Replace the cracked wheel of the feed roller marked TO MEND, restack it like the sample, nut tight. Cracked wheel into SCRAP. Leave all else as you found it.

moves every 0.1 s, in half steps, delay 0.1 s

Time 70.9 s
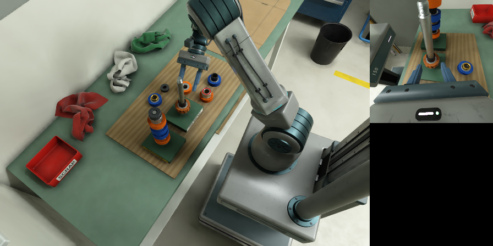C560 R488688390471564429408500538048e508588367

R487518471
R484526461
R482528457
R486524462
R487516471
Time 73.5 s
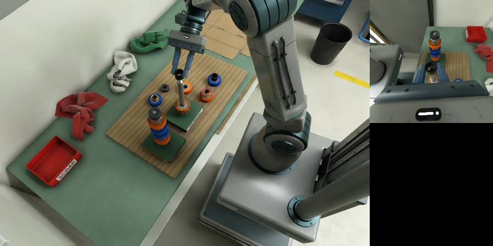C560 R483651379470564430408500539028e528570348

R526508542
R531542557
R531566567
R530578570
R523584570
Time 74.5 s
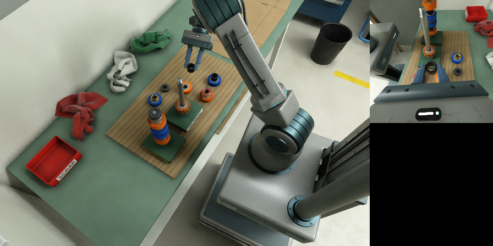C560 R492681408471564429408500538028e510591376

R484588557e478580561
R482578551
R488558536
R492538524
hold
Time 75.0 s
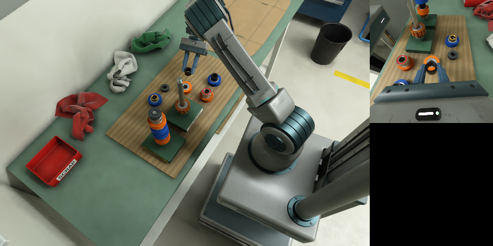C560 R488701421471564429408500538028e505611391

R499504503
hold
R500500500
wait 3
R496502489
R492506473
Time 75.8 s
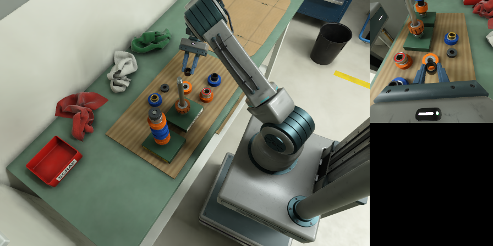C560 R488702421471564429408500538028e505612391

R486512456
R483518449
R484524457
R490526474
R497524491
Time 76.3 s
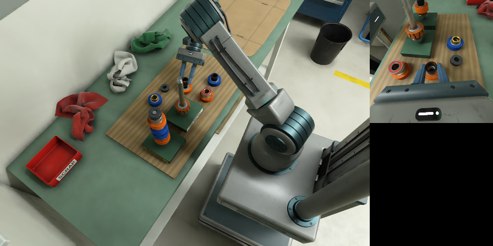C560 R485707411471564429408500538028e502610387

R501520497
hold
R500504500
hold
hold
R500500500500500500521
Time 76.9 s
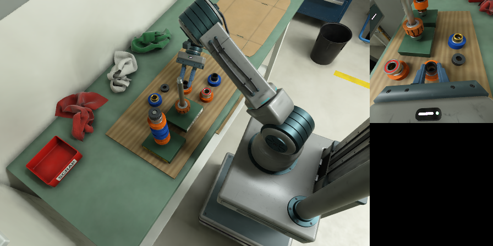C560 R485709411471564429408500538028e501611388

hold
hold
R500500500
R501494502e495502498
R502486506
R505468513
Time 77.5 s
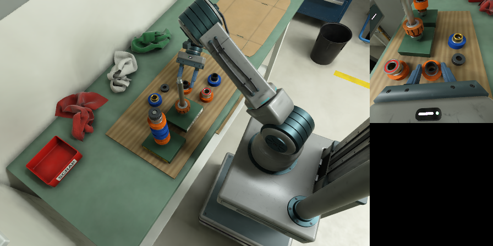C560 R485709411471564429408500538049e501611387

R509450520
R513440512500500500506
R511446490
R508458457500500500510
R503472427
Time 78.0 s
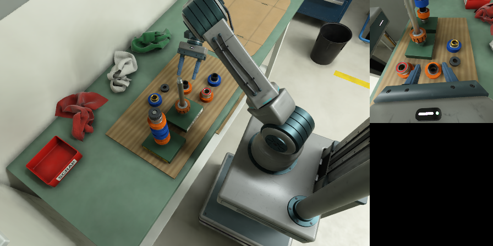C560 R487697412471564429408500538065e505602383

R501480410500500500509e500450441
R501486410
R501488427500500500503
R504492452
R503496473
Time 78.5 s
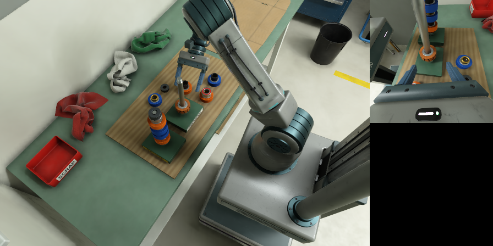C560 R488692392470565430408500539077e506591370

hold
hold
hold
hold
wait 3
R497504492
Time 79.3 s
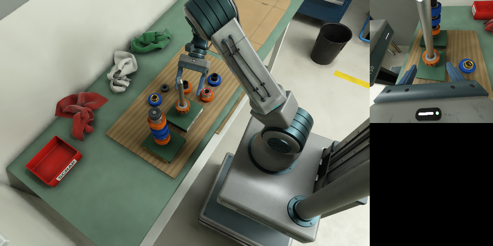C560 R488692390470565430408500539077e506591370

R492510484
R487518471
R484526461
R482528457
R483524459
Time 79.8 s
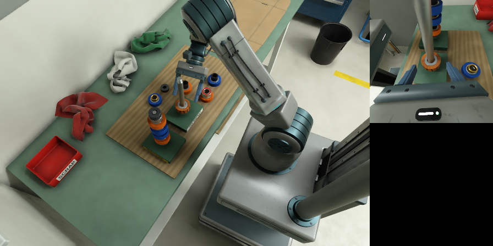C560 R485696384470564430408500539077e505591368

R487516469
R492510479
R496504489
R499502496498500501460
R500500500498500501460
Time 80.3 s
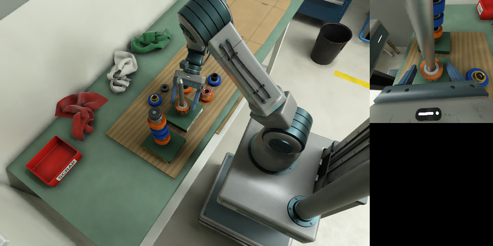C560 R483700378470564429408500539077e503591366

R501500502500500500460
R500498500500500500490
R500496500500500500490
R500486500500500500490e500494489
R501470502
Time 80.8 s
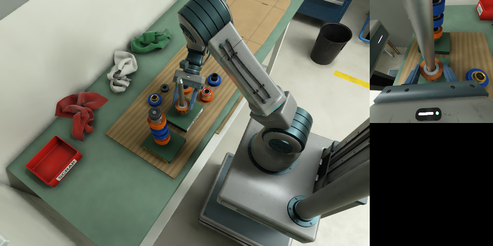C560 R483699378470564429408500539056e503591365

R500444500
R500420500
R500400500
R500394500500498500500
R500392500
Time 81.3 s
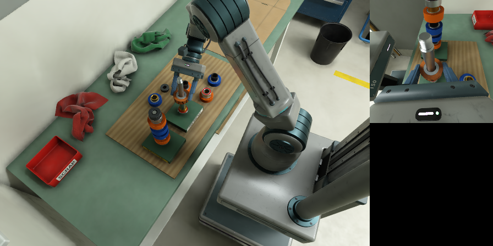C560 R483679378470564429408500538056e513580357

R500392500
R503392501e554462461
R500396500
R493410498504494505500
R485428493510486509500
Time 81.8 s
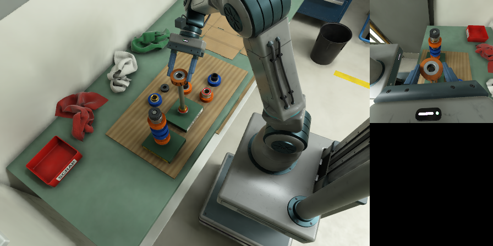C560 R482653378471565430407498537056e527570348

R470464483518472519500
R456496478527460526500
R444520474532450535500
R440530471535446538500
R440534469535442538500
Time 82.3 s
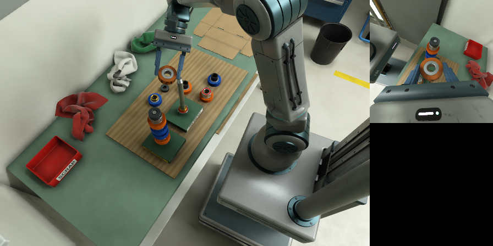C560 R471651372478574436404471499056e529569343

R438532471535440536500
R437532472535440536500
R437532472534440535500
R436530470535438532500
R437530472534436530500
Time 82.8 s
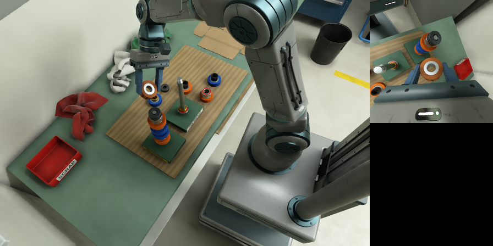C560 R455659365485586451432455442056e524571340

R437532472532436531500
R438532471532434529500
R437530472533434526500e469512479
R434530471533434526500e468514477
R435530473532434524500e467516480
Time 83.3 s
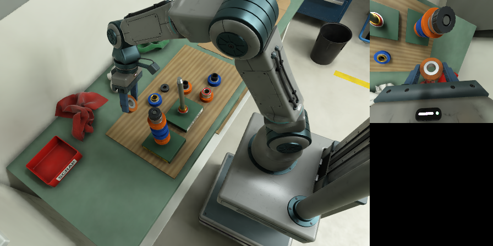C560 R439667357487594469488467406056e516574336

R437530474532432523500
R435528473533432520500
R434530471534432517500
R434528471534432517500
R435528473533430516500
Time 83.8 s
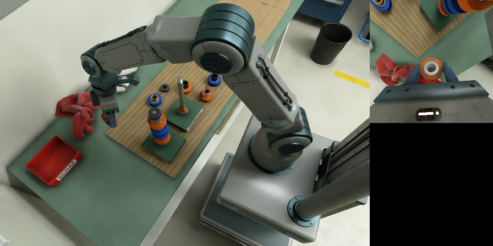C560 R422675350484598488548497412056e507579331

R435528473535430513500
R433528473534432511500
R432526471536432510500
R433526473535432509500e463532469
R434526471537432508500
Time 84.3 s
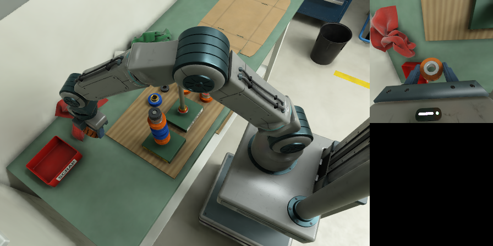C560 R406682343477597506588524459056e498586326

R434528471538432505500
R432526471538432505500
R430526472539432503500
R432526471541434502500
R431526470542434499500
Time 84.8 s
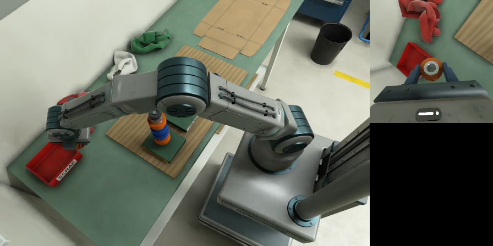C560 R388689336466592522593529525056e488596319

R431524470542436499500
R432524471542436499500
R437524472542440498500
R442520474539446496500
R456516480529462498500
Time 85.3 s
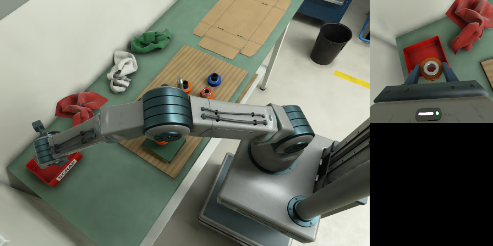C560 R372695328454583532565507575056e480609312

R472508489519476499500
R488502496509488501500
hold
hold
hold
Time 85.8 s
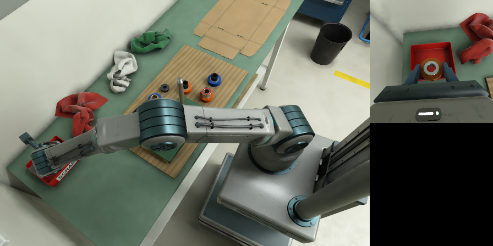C560 R368697326450580534556500583056e478613311

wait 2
R492506507
R482514515
R477538519
R478556516
R486566507
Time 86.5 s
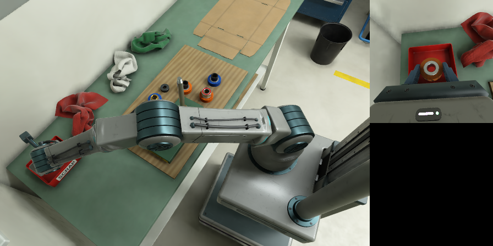C560 R365702329450580534556500583056e476617313

R493564505e485544488
R501550502e489532487
R502532499
R501514497
hold
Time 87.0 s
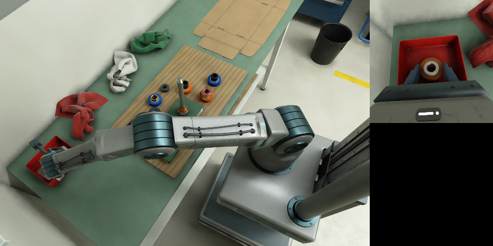C560 R364714330450580534556500583056e472627311

hold
R500502500
hold
R500502500499500498516
hold
hold
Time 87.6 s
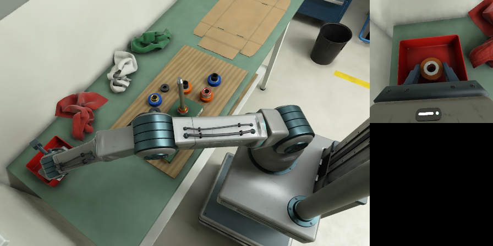C560 R364714330450580534556500583072e472627311

hold
R500492500
R500480500
R501456502
R501428502
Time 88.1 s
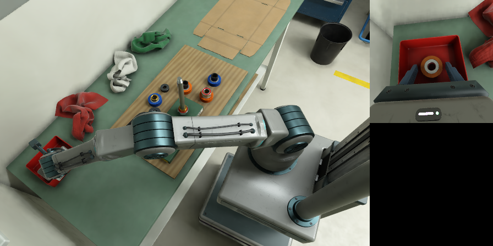C560 R364713330450580534556500583072e472626311

R508414505496506501500
R522416513488516502500
R545436530473536501500
R569458549458558502500
R588474560449574501500
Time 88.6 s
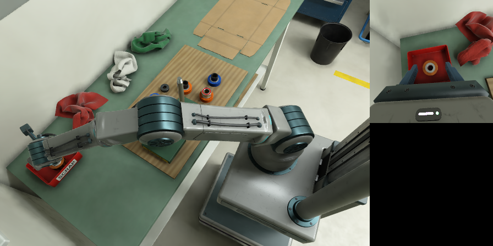C560 R370694334455583531569511572072e479609317

R595482563448582502500
R595482563447584500503
R596484565448586498500e539446543
R595482563451588494500
R597482561453588494500
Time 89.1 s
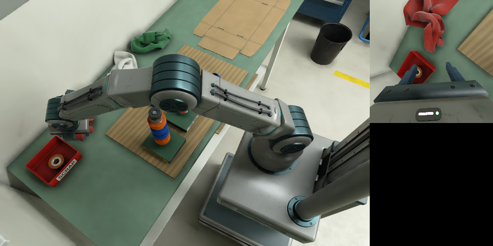C560 R393689350472594517596529499075e489594328

R595482561454590491500
R596482565455590489500
R595484563458590483500
R595488563459590481500
R593494562459590481500
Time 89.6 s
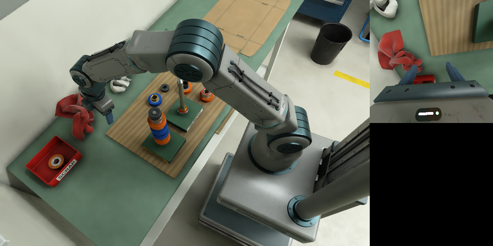C560 R417685366486599496565506424075e499585339

R593502564458592479500
R593508562460592476503e516498543
R591514563461590474500e509504543
R588520560461588474500e504508547
R588524560460586472500
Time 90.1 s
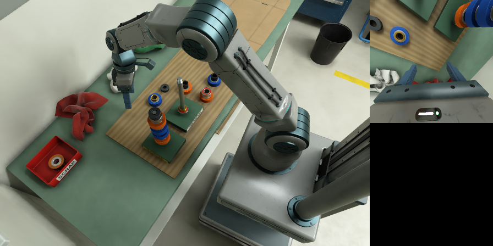C560 R440686381491595470489469406078e503585351

R588526560461586468500
R586528562459584464500
R585526563460582461500
R585526563460580459500
R584526561456578456500
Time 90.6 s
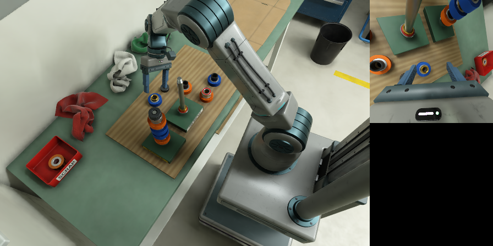C560 R462693397485583447421458455078e503591367

R585526563456578454500
R580526562456574456500e501556574
R576522557459568457500
R561518546465554464500
R542512534476536475500
